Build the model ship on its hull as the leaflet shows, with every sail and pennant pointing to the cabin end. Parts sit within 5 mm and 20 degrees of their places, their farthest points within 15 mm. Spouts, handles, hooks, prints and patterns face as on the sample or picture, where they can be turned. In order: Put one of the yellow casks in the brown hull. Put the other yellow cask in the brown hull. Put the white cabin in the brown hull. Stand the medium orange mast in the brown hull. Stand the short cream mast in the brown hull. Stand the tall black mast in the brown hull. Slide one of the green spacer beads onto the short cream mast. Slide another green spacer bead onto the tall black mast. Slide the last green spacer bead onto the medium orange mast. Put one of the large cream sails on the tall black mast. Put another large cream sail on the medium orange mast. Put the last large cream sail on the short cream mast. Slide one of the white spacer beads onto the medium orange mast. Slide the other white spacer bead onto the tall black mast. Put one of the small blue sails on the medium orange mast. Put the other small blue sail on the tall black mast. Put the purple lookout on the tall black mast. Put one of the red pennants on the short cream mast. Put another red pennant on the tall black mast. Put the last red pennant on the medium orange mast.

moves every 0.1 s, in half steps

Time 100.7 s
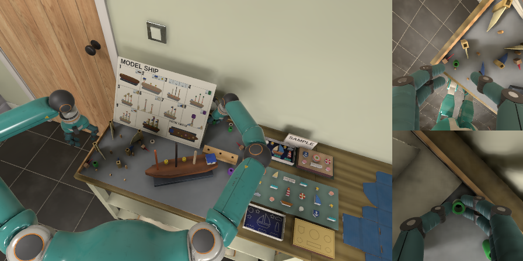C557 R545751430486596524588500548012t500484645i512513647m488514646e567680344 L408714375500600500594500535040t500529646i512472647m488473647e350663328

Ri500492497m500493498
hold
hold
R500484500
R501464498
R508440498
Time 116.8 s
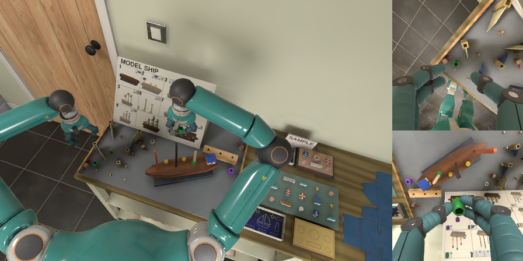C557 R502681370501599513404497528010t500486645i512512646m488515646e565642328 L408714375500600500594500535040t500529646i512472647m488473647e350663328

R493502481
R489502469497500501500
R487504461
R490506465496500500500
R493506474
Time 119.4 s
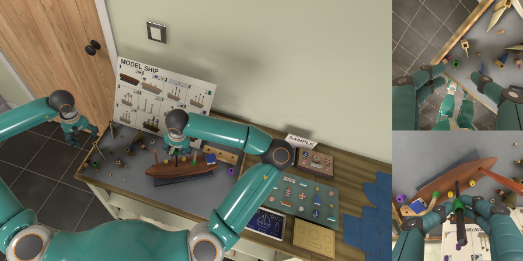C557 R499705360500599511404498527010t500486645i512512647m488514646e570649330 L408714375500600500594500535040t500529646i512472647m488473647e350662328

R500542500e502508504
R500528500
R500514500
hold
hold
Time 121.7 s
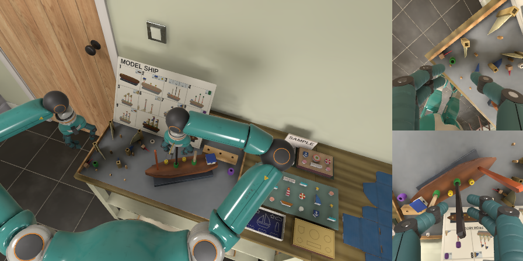C557 R499699360500599511404497527029t500476645i512523647m488523647e569647328 L408715374508600500584493555040t500529646i512472647m488473647e346664325

R508396505496516502500e486466484 L496528488496468488500
R527406510496520502500e498476482 L495532485496470488500
R553424518497522501500e512488477 L498536484494470487500
R580462521497522501500e536508471 L500540481494468487500
R600498519497520501500e553526465 L500544478493468488500t500499500
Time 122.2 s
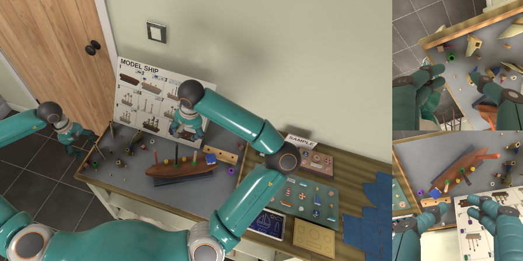C557 R510678363500600508410496544029t500476645i512523647m488523647e571642322 L407724370520598500563487577040t500529646i512472647m488473647e341667319

R609516516497520501500e561534461 L503546481493470488500t500495499i500504499m500504499
R610518514497520501500e557536460 L506544487492470487500t500497500i500502500m500502500
R608520513497520501500e551534459 L506544494490470486500t500494498i500505499m500505499
R607520512497522501500e543532459 L502544501490470486500t500501500i500499500m500499500
R609518511497522501500 L501538503492470487500t500501500i500500501m500499500
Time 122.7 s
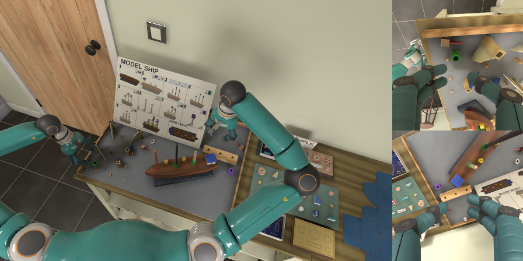C557 R536682366500600505419497559029t500476645i512523647m488523647e586651312 L409734367530595499540488591031t500524645i512476646m488476646e337671315

R609518511497520501500 L500534500489470488500t500502501i500499501m500499501
R607518512497520501500 L500526500489470488500
R606520514498522499500 L499522502489470488500
R607520515497522498500 L499518502487470487500
R607520515496520500500 L499512502489474488500
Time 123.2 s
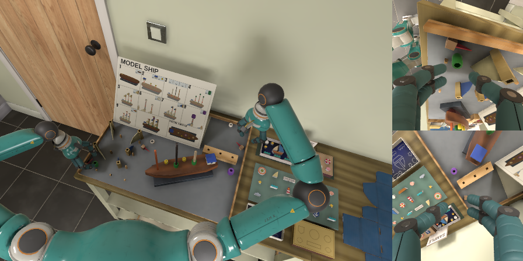C557 R568688369500600502434498575029t500476645i512523647m488523647e593659304 L409742367542591499509497600034t500526645i512475647m488475647e335674313

R606522516497520501500 L500506500493484493500
R604524520498520499500 L500502500
R595526526e498500506
R581528529
R554528528501500498500
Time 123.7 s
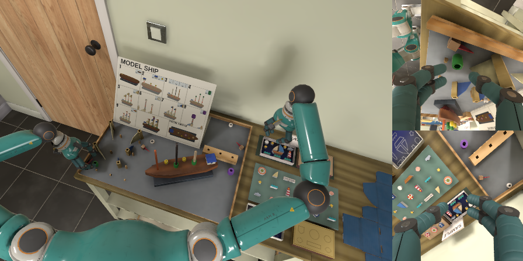C557 R595694374499600500444500583029t500476645i512523647m488523647e593661304 L409743367545589499502500600034t500526645i512475647m488475647e335674312

R531530522
R513518513
hold
hold
hold
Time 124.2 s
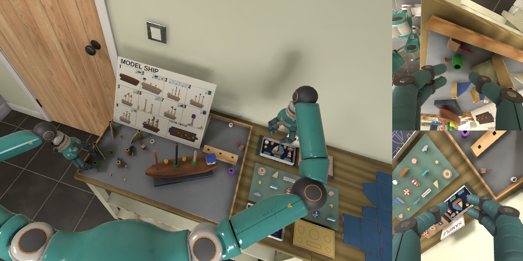C557 R599698377500600500444500583029t500476645i512523647m488523647e593661306 L409743367545589499502500600034t500526645i512475647m488475647e335674312

hold
L498504499
L498510499
L498520499
L500528500
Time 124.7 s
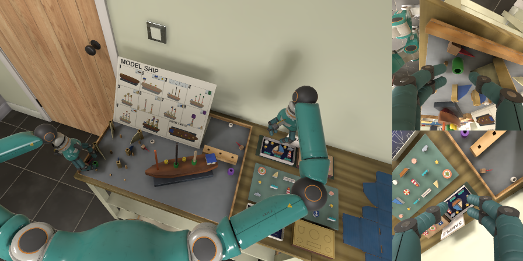C557 R599698377500600500444500583029t500476645i512523647m488523647e593661306 L409746367545589499502500600034t500526645i512475647m488475647e335675312

L500530500
L500528500
L498518499
hold
hold
Lt500496500i500505500m500505500
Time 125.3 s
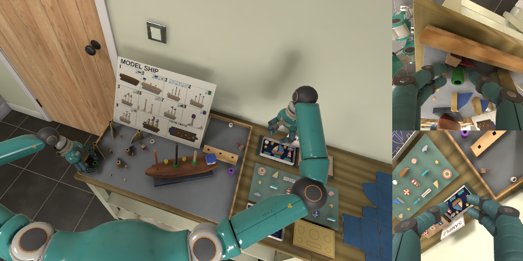C557 R599698377500600500444500583029t500476645i512523647m488523647e593661306 L409751367545589499502500600034t500526645i512475647m488475647e335677313

Lt500495500i500506500m500506500
Lm500506500
Lt500495500i500506500m500506500
Lt500495500i500506500m500506500
Lt500495500i500506499m500506499
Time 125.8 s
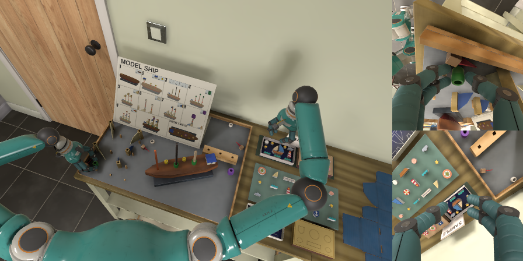C557 R599698377500600500444500583029t500476645i512523647m488523647e593661306 L409751367545589499502500600019t500519645i512482647m488483647e335677313

Lt500495500i500506499m500506499
Lt500501500i500506500m500501500
Lt500501500
Li500504500
Li500505500
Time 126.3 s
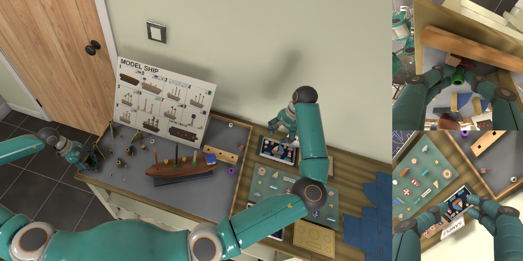C557 R599698377500600500444500583029t500476645i512523647m488523647e593661306 L409751367545589499502500600015t500519646i512489647m488484647e335677313

Li500506500
Li500505500
Lt500495498i500502498m500505498
Lt500490496i500503497m500508497
Lt500491497i500501498
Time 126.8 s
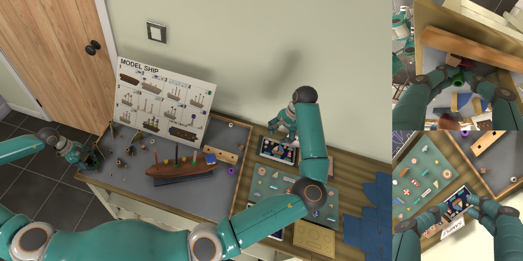C557 R599698377500600500444500583029t500476645i512523647m488523647e593661306 L409751367545589499502500600011t500518645i512495646m488485647e335677313

hold
Li500501500
Lm500508497
hold
Lm500509497
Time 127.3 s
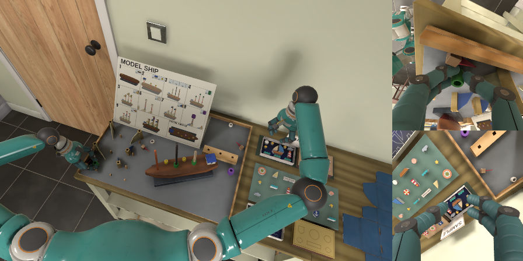C557 R599698377500600500444500583029t500476645i512523647m488523647e593661306 L409751367545589499502500600009t500516645i512495645m488485647e335677313

L502498501t500493497i500502499
L502486501t500492497
L502468501
L508446498499500502500i500501500m500510497e502476494
L519430496498500503500m500511496
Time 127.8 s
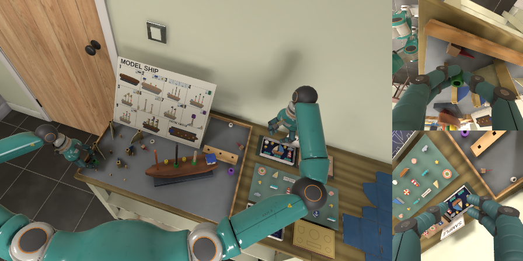C557 R599698377500600500444500583029t500476645i512523647m488523647e593661306 L409744367545589499502500600008t500516645i512496645m488485647e335674312

L537422491500500504500t500492497
L553420489500500504500m500512496
L568426487498500506500
L575434487t500491497
L582438487498500503500m500512495e540468545
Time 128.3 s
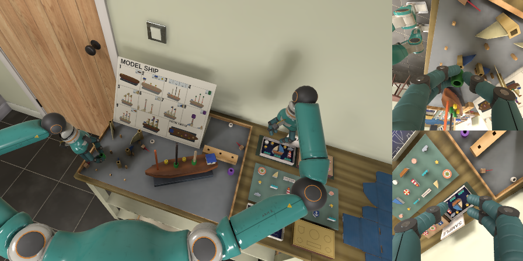C557 R599698377500600500444500583029t500476645i512523647m488523647e593661306 L424725364541591499502501600008t500515645i512496645m488485647e340668319

L581440488497500505500
L581436493
L577436495500500504500
L576432497500500504500
L578430498500502504500
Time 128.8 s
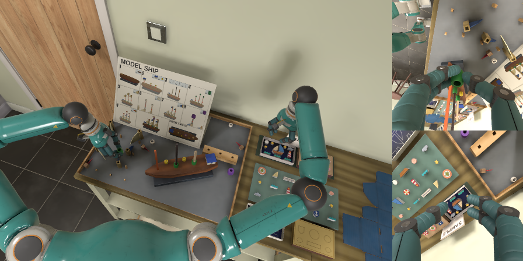C557 R599698377500600500444500583029t500476645i512523647m488523647e593661306 L445707361536593497501502600007t500515645i512496645m488485647e356658332

L579432496498502503500
L578436493498500503500
L581440493500500504500e580454523
L582442491500500504500
L579450489500500504500
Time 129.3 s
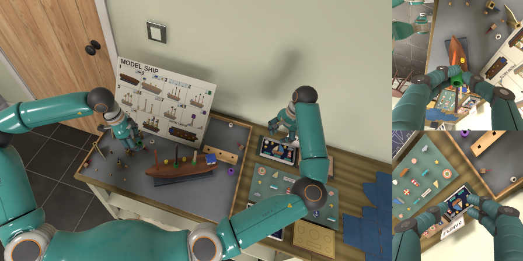C557 R599698377500600500444500583029t500476645i512523647m488523647e593661306 L466690360532595496502504600007t500515645i512496645m488485647e377647339

L570460488500500504500
L553472492500500504500
L538482493500500504500i500500501m500513495
L519492496499500502500
L506498499
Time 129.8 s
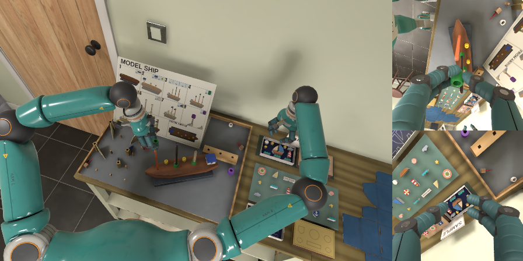C557 R599698377500600500444500583029t500476645i512523647m488523647e593661306 L479684357528596495502505600007t500515645i512496646m488485647e391642341

hold
hold
L493506496500500504500
L490514493498500506500
L492522495
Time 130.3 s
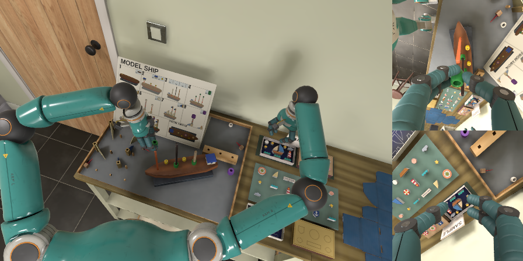C557 R599698377500600500444500583029t500476645i512523647m488523647e593661306 L478685357526596495502505600007t500515645i512497646m488485647e391642341

L497528498499500502500
L500530500
L500528500
L500522500
L500518500
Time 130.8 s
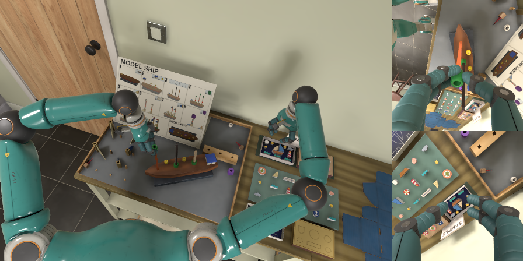C557 R599698377500600500444500583029t500476645i512523647m488523647e593661306 L477692356525597494502506600007t500515645i512497646m488485647e390645342

L500512500
hold
hold
hold
L500512500
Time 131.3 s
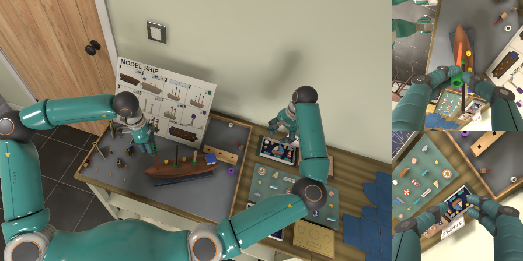C557 R599698377500600500444500583029t500476645i512523647m488523647e593661306 L477694356525597494502506600007t500515645i512497646m488485647e390646343

L500528500
L500548500
L500562500e496520509
L500576500e500524512
L501582503
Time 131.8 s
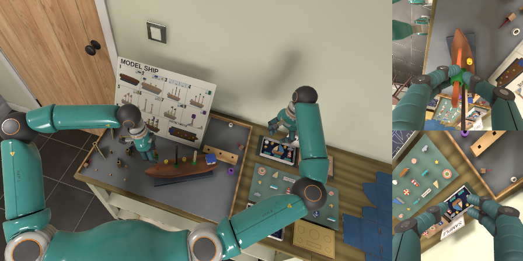C557 R599699377500600500444500583029t500476645i512523647m488523647e593661306 L477707356525597494502506600007t500515645i512497646m488485647e389650345

L502584501i500499500m500514495
L500584500
L500578500
L500570500
L500552500
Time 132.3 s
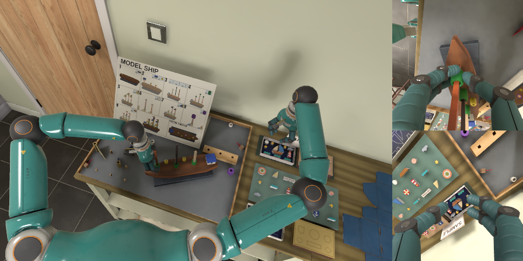C557 R599698377500600500444500583029t500476645i512523647m488523647e593661306 L478730356525597494502506600007t500515645i512496646m488485647e389660349

L500534500
L500518500
hold
hold
L500500500499500502500t500494498m500511496
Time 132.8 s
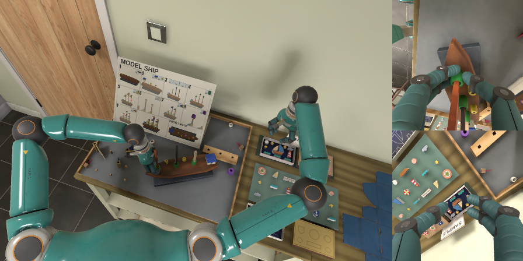C557 R599698377500600500444500583029t500476645i512523647m488523647e593661306 L478733356525597494502506600008t500515645i512496646m488485647e389662350

Lt500498499m500504499
L500500500t500501500m500499500
Lt500502500i500498500m500498500
Lt500503500i500496500m500497500
Lt500504500i500495500m500496500
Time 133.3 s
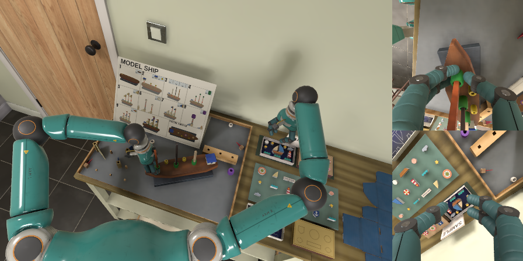C557 R599698377500600500444500583029t500476645i512523647m488523647e593661306 L478733356524597493502506600012t500518645i512495646m488482647e390662350

Lt500511500i500481501m500490500
Lt500508500m500493499
Lt500504500
hold
Li500497500
hold
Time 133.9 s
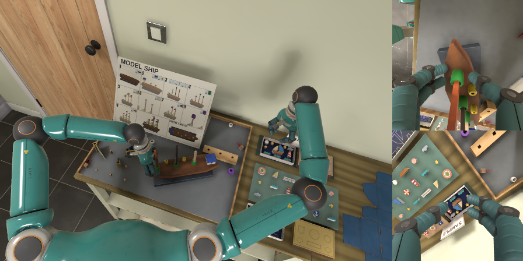C557 R599698377500600500444500583029t500476645i512523647m488523647e593661306 L478733356524597493502506600034t500526645i512475647m488475646e390662350

hold
L487494506501508498500
L470488514501514498500
L446492525502518497500
L424500532502518497500e435510482
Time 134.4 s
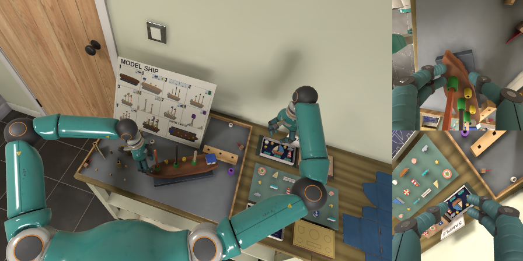C557 R599698377500600500444500583029t500476645i512523647m488523647e593661306 L469732360526596492512505599034t500526645i512475647m488475646e383663349

L408502536501518498500
L400502537501518498500
L395498537501516498500
L393494536501516498500t500497500i500503500m500503500
L396490535502518497500m500502500
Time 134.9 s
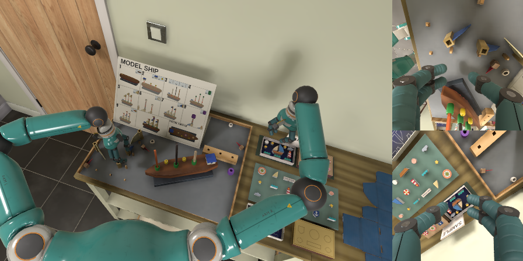C557 R599698377500600500444500583029t500476645i512523647m488523647e593662306 L442731370527596489528503596032t500525645i512476647m488476646e363667341

L396490535502518497500i500503500m500502500e446508462
L397494538502518497500t500497500i500502500m500502500e454508465
L399500542502518497500t500493498i500505498m500505499e464510472
L410510544501516498500t500499500i500502500m500501500e476514482
L421512542501516498500t500502501i500499501e485516490
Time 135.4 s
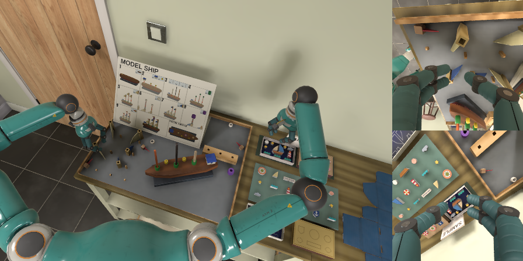C557 R599699377500600500444500583029t500476645i512523647m488523647e593661306 L416731381528595486543500590023t500520645i512480646m488479646e351670332

L441514533502518497500i500498501m500499501e494512498
L461514523502516497500
L482508512501510498500t500501500
hold
hold
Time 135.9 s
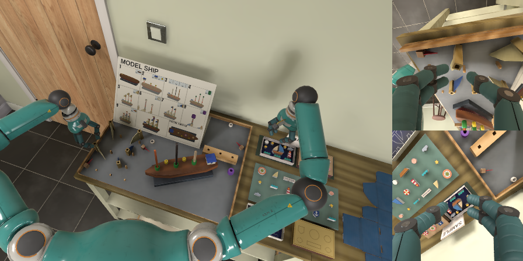C557 R599699377500600500444500583029t500476645i512523647m488523647e593661306 L409733385529594484551499586027t500523646i512479647m488478647e350673332

L500500500502500501500
hold
hold
L501502498
L501508498
L501518498
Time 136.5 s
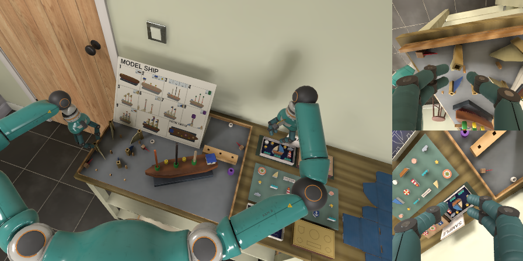C557 R599698377500600500444500583029t500476645i512523647m488523647e593661306 L409734385529595485551498586027t500523646i512479647m488478647e350673332

L500524500
L499528502
L499528502
L500518500
hold
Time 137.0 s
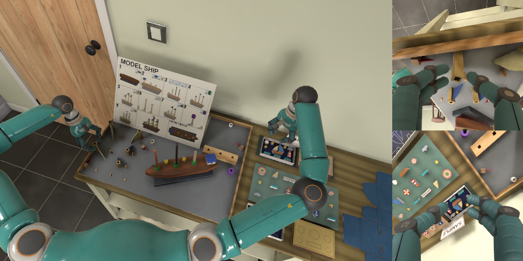C557 R599698377500600500444500583029t500476645i512523647m488523647e593661306 L409740385529595485551498586027t500523646i512479647m488478647e350676333

L500502500
Lt500496500i500504500m500504500
Lt500495500i500505500m500505500
Lt500495500i500505500m500505500
Lt500495500i500505500m500505500
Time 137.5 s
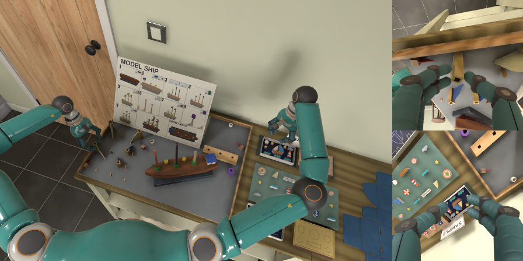C557 R599698377500600500444500583029t500476645i512523647m488523647e593661306 L409740385529595485551498586018t500518645i512483647m488483647e350676333

Lt500495500i500505500m500505500
Lt500495500i500505500m500505500
Lt500495500i500505500m500505500
Lt500500499i500501500m500506500
Lt500496498i500504498m500503498
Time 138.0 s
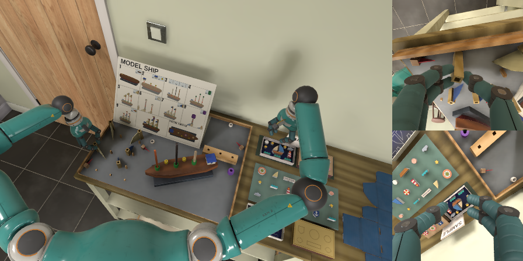C557 R599698377500600500444500583029t500476645i512523647m488523647e593661306 L409740385529595485551498586010t500515646i512486647m488489647e350676333

L500500500t500491496i500507497m500505497
Lt500487495i500509496m500505497
hold
Lt500490496i500510496m500506498
hold
hold
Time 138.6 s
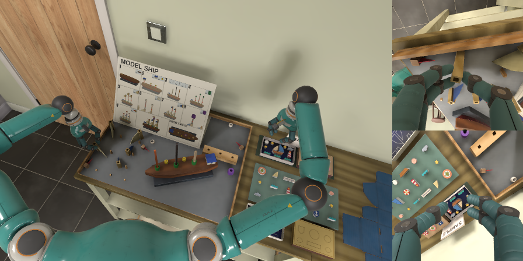C557 R599698377500600500444500583029t500476645i512523647m488523647e593661306 L409740385529595485551498586008t500513645i512487647m488489646e350676333

L504484498
L511466498
L529448492500490500500
L549436487499480502500
L564430479499476502500
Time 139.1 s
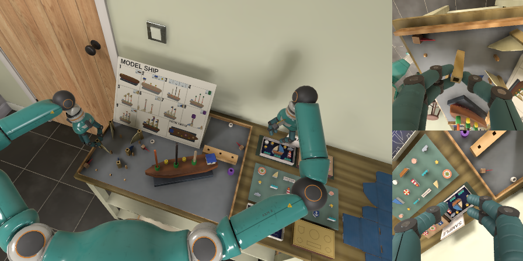C557 R599698377500600500444500583029t500476645i512523647m488523647e593661306 L417728383529595487543499590008t500513645i512487647m488489646e351671333

L574426479497474501500
L578426479498474499500e528456509
L576428478498474499500e531458511
L576428478498474499500e536462514
L578426479497474498500e541460514
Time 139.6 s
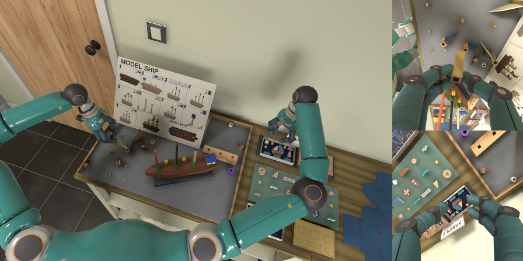C557 R599698377500600500444500583029t500476645i512523647m488523647e593661306 L438709377532595493520501598008t500513645i512487647m488489646e358661335

L579428482497474498500e548456514
L579426485498474499500
L578428486497476498500
L578426486497476498500
L581430486497474498500
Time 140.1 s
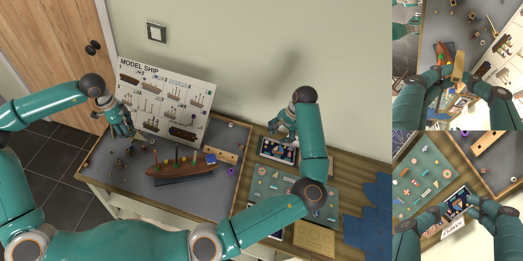C557 R599698377500600500444500583029t500476645i512523647m488523647e593661306 L459689373533594498497503600008t500513645i512487647m488489646e372649338

L584432485498474496500
L586438482498474496500
L588442478498474496500
L590448472498476496500
L592452469498476496500e575458484
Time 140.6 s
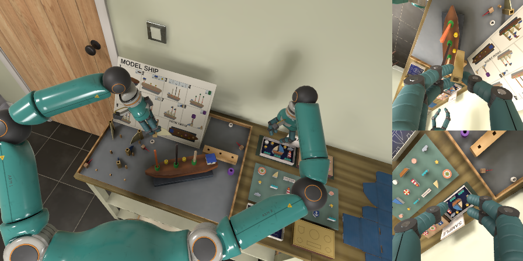C557 R599698377500600500444500583029t500476645i512523647m488523647e593661306 L482673367536593504473506596008t500513645i512487647m488489646e391639338

L587458468496474495500
L576466471496476495500
L559478479498486496500e550496499
L541488484e537504505
L520498494e518504505
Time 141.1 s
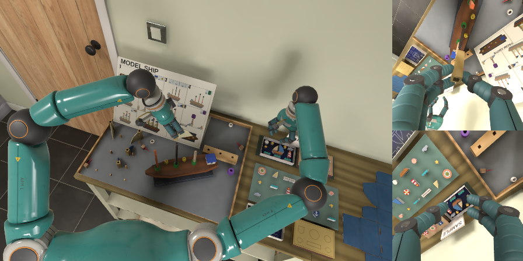C557 R599698377500600500444500583029t500476645i512523647m488523647e593661306 L499667360537593507461509591008t500513645i512487647m488489646e407634336

L507498497e504500500
hold
hold
L500512500500510500500
L502526501500518500500
